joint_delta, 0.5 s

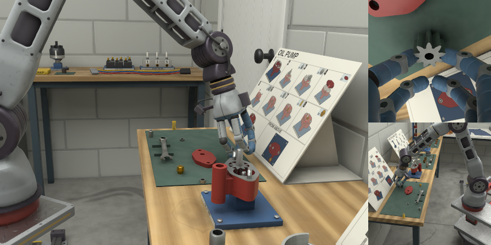R joints 51 20 112 -24 34 -32, 631 -470 38, 0 -36 -93, 100 -1 1, 25, tips 19 -21 146, 18 21 147, -18 10 144, -18 -9 143. Torso joints 231. Camera -215 -723 343, 87 42 -26, 44 -90 2

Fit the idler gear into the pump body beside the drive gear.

R518440454549597432485t500512496i500482494m500495497r500505498
